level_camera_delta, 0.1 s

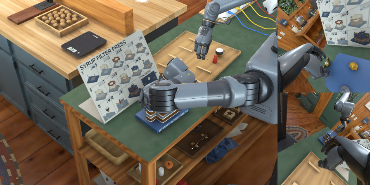R 293 1113 1584, 0 100 0, -51 0 -86, 30, tips 17 24 123, 26 70 124, 6 70 125, -13 40 67. L 25 1165 1291, 0 100 0, 99 0 16, 42, tips 16 -17 123, 26 -76 124, 6 -76 125, -13 -40 67. Base. Camera 1294, -2 65 76, 100 3 0

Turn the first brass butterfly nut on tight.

R500500501500500500499t500500500i500500500m500499499r500500500 L500501501500501500495t500496500i500503500m500504500r500500500 B500500500
